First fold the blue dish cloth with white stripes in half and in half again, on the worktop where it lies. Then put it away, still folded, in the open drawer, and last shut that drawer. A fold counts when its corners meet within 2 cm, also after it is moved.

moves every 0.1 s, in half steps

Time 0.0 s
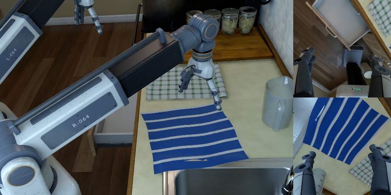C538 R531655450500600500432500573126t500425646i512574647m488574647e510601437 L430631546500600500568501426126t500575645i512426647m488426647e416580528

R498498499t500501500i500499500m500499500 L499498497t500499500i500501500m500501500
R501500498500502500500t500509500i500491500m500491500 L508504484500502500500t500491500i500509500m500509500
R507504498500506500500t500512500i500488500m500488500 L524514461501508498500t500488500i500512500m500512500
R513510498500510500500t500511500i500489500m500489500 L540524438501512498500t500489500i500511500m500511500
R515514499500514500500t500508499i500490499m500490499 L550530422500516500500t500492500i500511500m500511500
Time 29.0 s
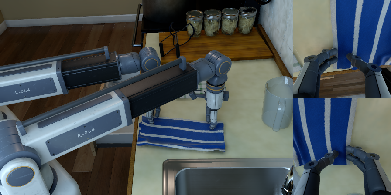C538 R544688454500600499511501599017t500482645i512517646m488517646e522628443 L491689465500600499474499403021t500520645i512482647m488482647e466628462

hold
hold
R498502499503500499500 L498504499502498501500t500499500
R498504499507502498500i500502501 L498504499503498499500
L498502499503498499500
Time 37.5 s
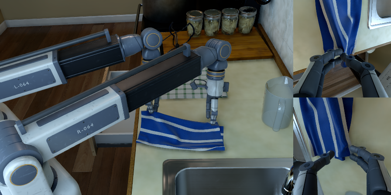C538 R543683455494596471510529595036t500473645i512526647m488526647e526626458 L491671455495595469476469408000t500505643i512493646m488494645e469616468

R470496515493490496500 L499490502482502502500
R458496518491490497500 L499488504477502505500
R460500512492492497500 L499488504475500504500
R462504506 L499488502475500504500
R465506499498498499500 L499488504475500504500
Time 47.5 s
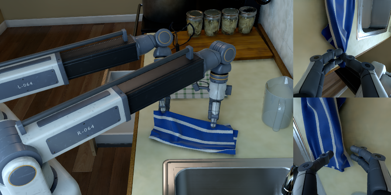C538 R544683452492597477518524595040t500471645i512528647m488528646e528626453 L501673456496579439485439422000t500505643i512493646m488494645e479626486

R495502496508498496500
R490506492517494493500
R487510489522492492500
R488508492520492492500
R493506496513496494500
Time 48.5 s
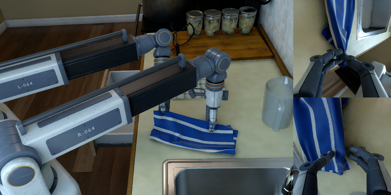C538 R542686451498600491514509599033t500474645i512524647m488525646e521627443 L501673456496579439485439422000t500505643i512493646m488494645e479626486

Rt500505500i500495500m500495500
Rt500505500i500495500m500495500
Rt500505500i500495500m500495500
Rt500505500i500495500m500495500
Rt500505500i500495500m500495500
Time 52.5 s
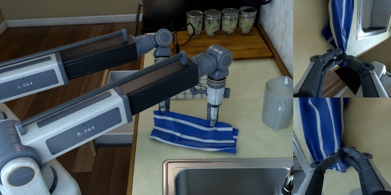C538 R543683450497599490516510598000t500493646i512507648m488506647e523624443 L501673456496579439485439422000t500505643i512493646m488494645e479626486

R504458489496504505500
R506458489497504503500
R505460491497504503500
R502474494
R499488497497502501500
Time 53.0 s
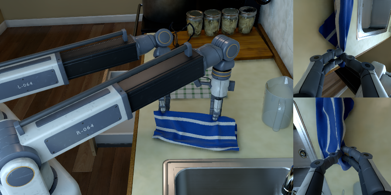C538 R544674448493599488518513597000t500493646i512507648m488506647e526617443 L501673456496579439485439422000t500505643i512493646m488494645e479626486

hold
hold
hold
hold
hold
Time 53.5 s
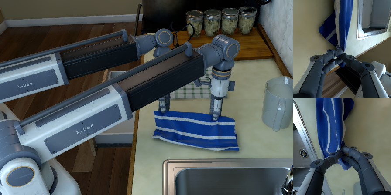C538 R544674448493599487519514597000t500493646i512507648m488506647e526617443 L501673456496579439485439422000t500505643i512493646m488494645e479626486

R495474496505500497500 L495474496509500497500
R494452494509500497500 L491452495520500496500
R492436493512500496500 L490436492529500495500
R492434493512500496500 L490438492532500494500
R492434493512500496500 L491436495532500494500
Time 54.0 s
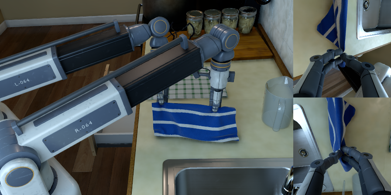C538 R543662447496600495519505598000t500493646i512507648m488506647e524608439 L500662456500590455483456412000t500505643i512493646m488494645e476613478

R492432493512500496500 L490436492530500493500
R492432493512500496500 L490436492529500495500
R491434495512500496500 L490438492531500496500
R492438493510500495500 L491440495529500495500
R494446494510500495500 L491446495525500494500
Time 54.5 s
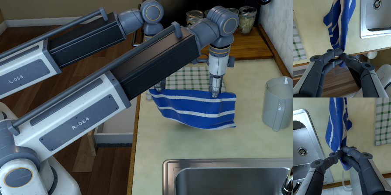C538 R542646446501600505519495598000t500493646i512507648m488506647e520595433 L498647455505598479481481404000t500505643i512493646m488494645e471595465

R495466496 L493466496516500497500
R496484499
hold
L497498501
hold
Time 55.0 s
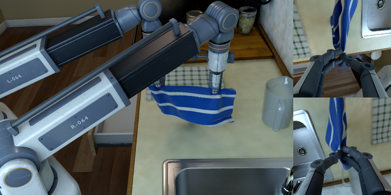C538 R541644446501600507519493598000t500493646i512507648m488506647e519591431 L498644455506599484481486403000t500505643i512493646m488494645e470592461

hold
hold
hold
hold
hold
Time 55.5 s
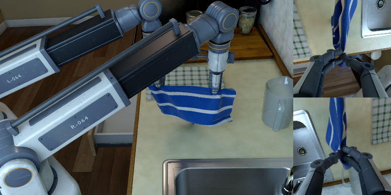C538 R541644446501600507519493598000t500493646i512507648m488506647e519591431 L498644455506599484481486403000t500505643i512493646m488494645e470592461

hold
hold
hold
hold
hold
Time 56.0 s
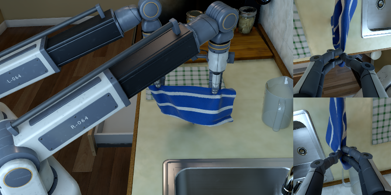C538 R541644446501600507519493598000t500493646i512507648m488506647e519591431 L498644455506599484481486403000t500505643i512493646m488494645e470592461

hold
hold
hold
R495498521503500499500 L495500521511500498500
R489500545506500500500 L490502543525500496500
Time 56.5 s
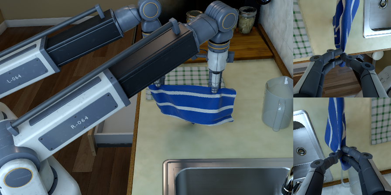C538 R541644448502600508519492598000t500493646i512507648m488506647e519591432 L498645458507599489481490402000t500504643i512493646m488494645e470592461

R485504564508500501500 L487504557532500494500
R485512564510500501500 L486508554534500493500
R488530549515500499500 L490522543532500494500
R488550523518500498500 L491536527529500495500
R492560493518500498500 L494552500525500496500
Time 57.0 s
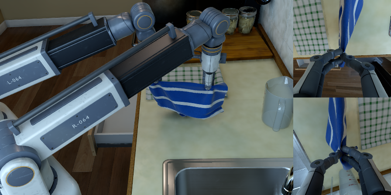C538 R539650460502598518519482597000t500493646i512507648m488506647e516597437 L496649469511599513481515403000t500504643i512493646m488494645e465596458

R493564470516500497500 L494562479520500496500
R496560454514500496500 L494566460516500497500
R494558447511500498500 L496564450511500498500
R496556444509500499500 L496560444511500498500
R496554444509500499500 L496558442509500497500
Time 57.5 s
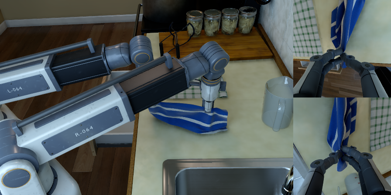C538 R538667449504596529518471594000t500493646i512507648m488506647e513612423 L495667458514595527482530406000t500504643i512493646m488494645e461611443

R496552442509500497500 L496556437509500497500
R494550441509500497500 L496554437509500499500
R494544441507500498500 L495550439509500499500
R495540446507500498500 L496546444507500498500
R496536448507500498500 L496540444507500498500
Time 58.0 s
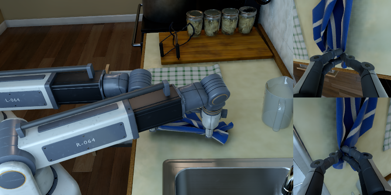C538 R537679436505593536518464592000t500493646i512507648m488506647e510624407 L495679445516593534482536409000t500504643i512493646m488494645e460624428

R494536447507500498500 L496536444507500498500
R496532450 L496534448
R496526456504502499500 L496530456504500499500
R498514474 L496518473
hold
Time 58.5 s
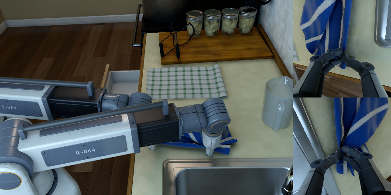C538 R537686425506591540518459590000t500493646i512507648m488506647e508631396 L494688433516591538482541410000t500504643i512493646m488494645e459632416

R498498499
hold
hold
hold
hold
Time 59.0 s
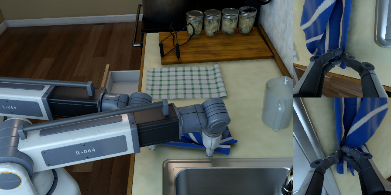C538 R537687425506591540518460590000t500493646i512507648m488506647e508631395 L494688433516591538482541410000t500504643i512493646m488494645e459632416

L499498502
hold
hold
hold
R497496501
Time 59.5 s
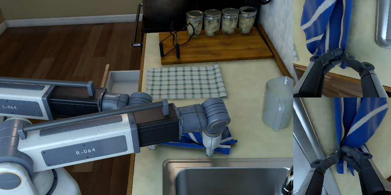C538 R537686425506591540518460590000t500493646i512507648m488506647e508631396 L494688433516591538482541410000t500504643i512493646m488494645e459632416

R499496504498498499500t500513493i500489494m500491495 L497496501496500499500
R500498506493498502500t500498498i500503498m500505499 L497496501488500498500
R499498508489498502500t500481500i500519499m500520500 L497496503481502500500
R499496508487500502500t500475500i500524500m500525500 L499496504478502501500
R499496508487500502500t500478500i500521500m500521500 L499496504480500504500
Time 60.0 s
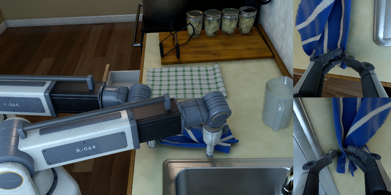C538 R537686426505594533518467593031t500476645i512524647m488524647e509630399 L494687434516595526482529406000t500504643i512493646m488494645e459630421

R499498508487500502500m500511500 L499496502480500504500
R499500508487500502500t500492500 L499496502478500503500
R500498506487500502500t500494501 L499498502478500503500
R500498506486500504500t500494501 L499498504480500504500
R499498508486500504500 L499498504480500504500
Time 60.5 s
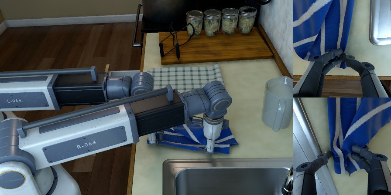C538 R537686428502598522518478596048t500466645i512531646m488531647e511628407 L494687434513599509481511402000t500504643i512493646m488494645e461628430

R499498508487500502500 L499496504478500503500
R499498508487500502500t500499500 L499496502478500503500
R499498508487500502500t500503500 L499496504478500503500
R499498508487500502500 L499498502480500504500
R499498508487500502500t500503500 L497498501484500503500
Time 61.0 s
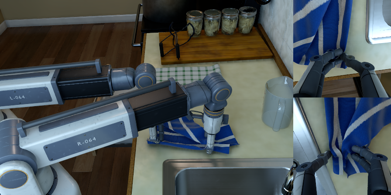C538 R538687429500599510519490598047t500466646i512531646m488531647e513628414 L494687434509599491481493402000t500504643i512493646m488494645e463627440

R500498506487500502500 L497498501491500501500
R500496506489500502500
hold
hold
hold
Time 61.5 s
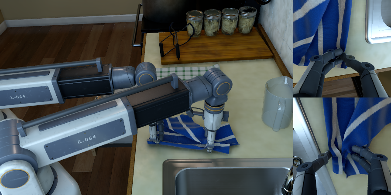C538 R538687430499600504519497598047t500467646i512531646m488531647e515627419 L494687434509599488481490402000t500504643i512493646m488494645e463628442

hold
hold
R498484499498500499500t500505500i500496500m500495500
R498468499496500499500t500509500i500491500m500491500
R499460496495500496500t500512500i500489500m500488500
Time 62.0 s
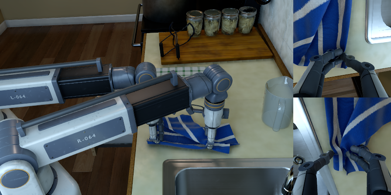C538 R538684430499600503519498598039t500471646i512528646m488527647e515625419 L494687434509599488481490402000t500504643i512493646m488494645e463628442

R505466491494500498500t500503499i500499500m500498499
R512478483t500508498i500495499m500494499
R517490476t500504500i500497500m500497500
R518498472
R520500473i500497501
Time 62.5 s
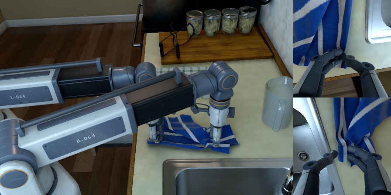C538 R541680426500600500519500598022t500481645i512521646m488519646e518622417 L494687434509599488481490402000t500504643i512493646m488494645e463628442

R518504477t500504499i500497499m500497499
R515510480t500499500i500498500m500499500
R506518487t500499500
R502524494
R498526499
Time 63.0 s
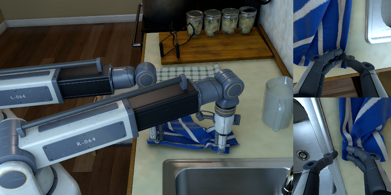C538 R545684421500600500519500598020t500481645i512518646m488518646e521625413 L494687434509599488481490402000t500504643i512493646m488494645e463628442

R498524499
R498514499
R498504499
hold
hold
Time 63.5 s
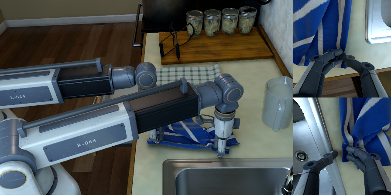C538 R545687421500600500519500598020t500481645i512518646m488518646e521628413 L494687434509599488481490402000t500504643i512493646m488494645e463628441

R497496503t500503500i500497500m500497500
R499496504t500503499i500498499m500498499
R499496504t500502500i500498500m500497500
R499496504m500499500
R499496504t500504499i500497499m500496499
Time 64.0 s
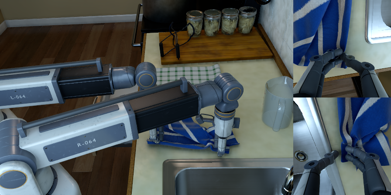C538 R545687422500600500519500598015t500483645i512516646m488515646e521628414 L494687434509599488481490402000t500504643i512493646m488494645e463628442

R499496504t500504500i500496500m500496500
R499498504
Rt500503501i500497501m500497501
Rt500503501i500496501m500496501
R497496501t500504500i500496500m500496500
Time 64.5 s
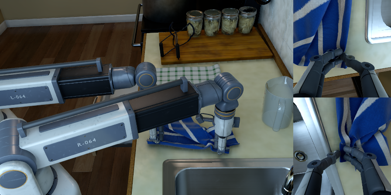C538 R545687423500600500519500598006t500488645i512511647m488511647e521628414 L494687434509599488481490402000t500504643i512493646m488494645e463628442

Rt500505500i500495500m500495500
Rt500505500i500495500m500494500
Rt500505500i500495500m500495500
Rt500505500i500495500m500494500
Rt500505500i500494500
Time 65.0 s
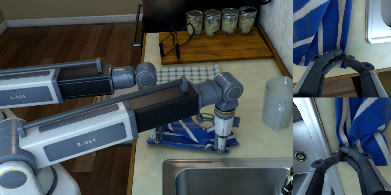C538 R545687423500600500519500598000t500495646i512505647m488504648e521628415 L494687434509599488481490402000t500504643i512493646m488494645e463628442

Rt500504498i500496498m500496498
Rt500510495i500492496m500491496
Rt500515492i500488494m500487494
hold
Rt500513493
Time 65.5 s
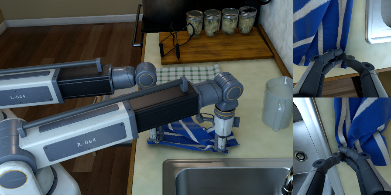C538 R545687423500600500519500598000t500498645i512501646m488501647e521628415 L494687434509599488481490402000t500504643i512493646m488494645e463628442

hold
R498492499t500510494i500493496m500491495 L498498499495500503500
R498478499t500499498i500503499m500502498 L499496502484500505500
R499468502501502498500t500485501i500516501m500515500 L499496502479500506500
R499464508t500479501i500519501m500518500
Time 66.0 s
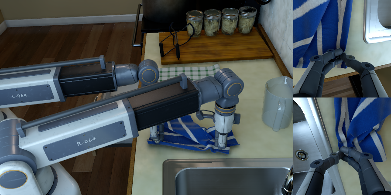C538 R545683423501600500520499598000t500492644i512508646m488507646e521625415 L494687434506598479482480404000t500504643i512493646m488494645e465628446

R499470515500504500500i500518501m500518501 L498498499496500501500
R503480522500506500500 L498498499498500499500
R505488529500508500500i500505500
R504492531500506500500
R502492524500506500500
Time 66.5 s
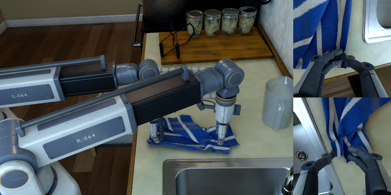C538 R546680429500600500524500597028t500477645i512522646m488522647e522622420 L494687434506597477482479404000t500504643i512493646m488494645e465628447

R500494513
hold
R498498499
hold
hold
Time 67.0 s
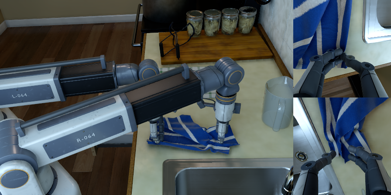C538 R547680430500600500526500597028t500477645i512522646m488522647e523621421 L494687434506597478482479404000t500504643i512493646m488494645e465628447

hold
R512498496500488500500
R528500492498476499500
R537504491498470499500
R534508494500470500500
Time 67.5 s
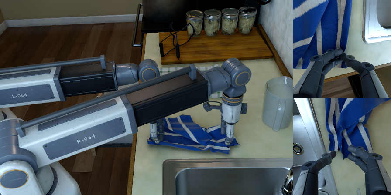C538 R552681429500600500510500599028t500477645i512522646m488522647e527622421 L494687434506597478482479404000t500504643i512493646m488494645e465628447

R523516495500480500500
R511524498
R503528499
R498526499t500503500i500498500m500498500
R496516501t500503499m500497499
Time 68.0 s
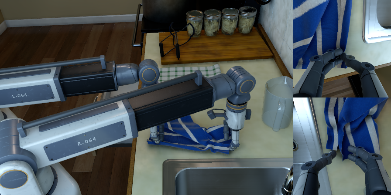C538 R555687428500600500504500600026t500478645i512521646m488521647e531627420 L494687434506597478482479404000t500504643i512493646m488494645e465628447

R497504503t500503500i500497500m500497500
Rt500501500i500499500m500499500
R499496504t500504499i500497499m500497499
Rt500508497i500494498m500494498
R499498504t500505499i500496499m500496499
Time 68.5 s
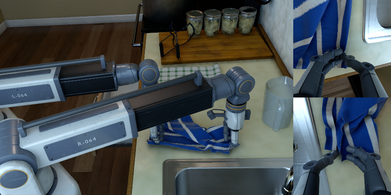C538 R555688429500600500504500600017t500483644i512517646m488517645e531628421 L494687434506597478482479404000t500504643i512493646m488494645e465628447

R499498504t500501501i500498501m500498501
R498496506t500500503i500499502m500498502
Rt500501502i500498501m500498501
R497496503t500503500i500496500m500496500
R497498503t500505500i500495500m500495500
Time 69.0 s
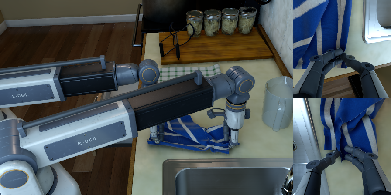C538 R555687430500600500504500600011t500486646i512514646m488513647e531628422 L494687434506597478482479404000t500504643i512493646m488494645e465628447

Rt500505500i500495500m500495500
R497496503t500505500i500495500m500495500
R497496501t500505500i500495500m500495500
Rt500505500i500495500m500495500
Rt500505500i500495500m500495500
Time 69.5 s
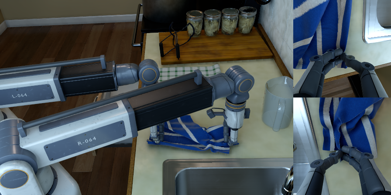C538 R555687431500600500504500600000t500493646i512507647m488506647e531628422 L494687434506597478482479404000t500504643i512493646m488494645e465628447

Rt500505500i500495500m500495500
Ri500494500m500495500
Rt500504498i500497498m500496498
Rt500508496i500494497m500493497
Rt500511495i500492496m500491496
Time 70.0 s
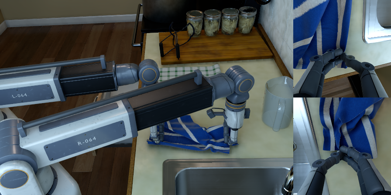C538 R555687431500600500504500600000t500497646i512503647m488502647e531628422 L494687434506597478482479404000t500504643i512493646m488494645e465628447

hold
R498488506 L497498501494500500500
R499474516 L497498503484500503500
R499462527 L499500504475500504500
R498456531 L499500504471500505500
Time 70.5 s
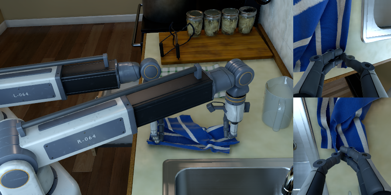C538 R555683434500600500504500600000t500498645i512503647m488502647e531625425 L494688434504594466482467407000t500504643i512493646m488495645e466630451

R497460535 L499498504476500502500
R496468543 L497496501487500502500
R494476551
R491486552t500497500i500501500m500502500
R489494551
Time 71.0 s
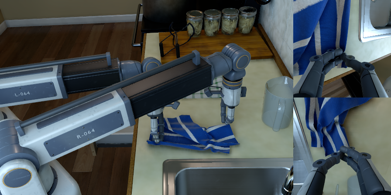C538 R554677445500600499504501600000t500497646i512503647m488502647e531619434 L494688434502591458483459410000t500504643i512493646m488495645e467632457

R489498551i500501500m500502500
R489500551
R490500549
R492500535m500501500
R494498517
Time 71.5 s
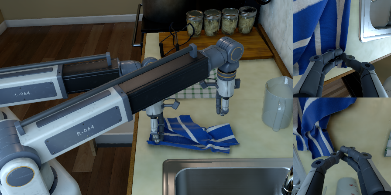C538 R552678457500600499504501600000t500496645i512504647m488503646e530619445 L494688434502591458483459410000t500504643i512493646m488495645e467632457

Rt500499500
hold
hold
Ri500499500
hold
